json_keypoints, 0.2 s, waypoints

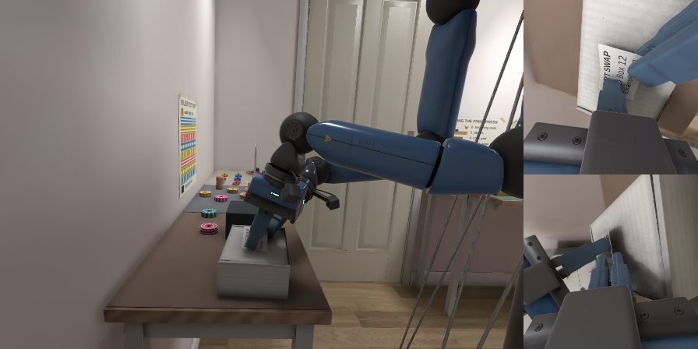R 496 2 865, 48 76 -45, 4 -53 -85, 8. L 527 55 856, 35 1 -94, -94 -4 -35, 0. Base. Camera 485 569 1077, 6 -98 -17, -100 -6 4
{"right": {"points": [439.0, -88.6, 918.5, 495.8, 9.4, 876.6, 497.0, -5.4, 852.8]}, "left": {"points": [484.6, 53.1, 968.7, 517.3, 54.2, 852.8, 536.0, 55.0, 859.9]}, "base": [0.0, 0.0, 0.000]}

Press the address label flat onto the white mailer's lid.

{"right": {"points": [439.2, -89.1, 918.3, 495.6, 10.3, 878.2, 496.9, -7.1, 850.5]}, "left": {"points": [484.8, 53.3, 966.1, 517.3, 54.5, 850.1, 536.1, 55.3, 857.1]}, "base": [-0.1, -0.2, 0.000]}
